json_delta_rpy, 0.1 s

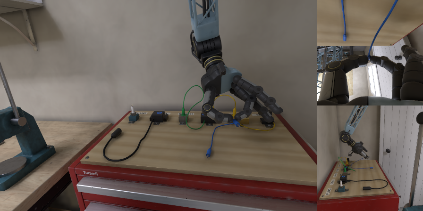R 321 -577 92, -72 0 -70, -17 -97 17, 3, tips 0 -17 158, 30 95 176, 0 10 161, -30 95 176. Camera -116 -314 315, 94 -12 -33, -16 -98 -9

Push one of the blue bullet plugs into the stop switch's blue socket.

{"arm": {"position": {"x": 16.8, "y": -0.4, "z": 7.2}, "rotation": {"roll": -4.7, "pitch": -2.2, "yaw": 4.3}, "grip": 0.00, "thumb": {"thumb_x": 0.0, "thumb_y": -2.0, "thumb_z": 1.0}, "middle": {"middle_x": 0.0, "middle_y": 3.0, "middle_z": 2.0}, "ring": {"ring_x": 0.0, "ring_y": -1.4, "ring_z": 0.3}}}
